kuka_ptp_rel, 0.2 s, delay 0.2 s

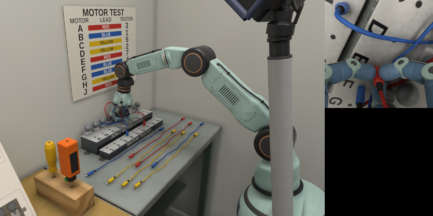R joints 0 36 63 0 63 -1, 631 3 75, 12 1 -99, 99 1 12, 7, tips 0 -13 133, 10 3 132, -10 6 132. Torso joints 136. Base. Camera -106 853 587, 48 -79 -37, -85 -53 3

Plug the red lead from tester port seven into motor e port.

PTP_REL {A1 -0.04, A2 -0.06, A3 0.73, A4 -0.01, A5 -0.69, A6 0.03}
GRIP(4.6)
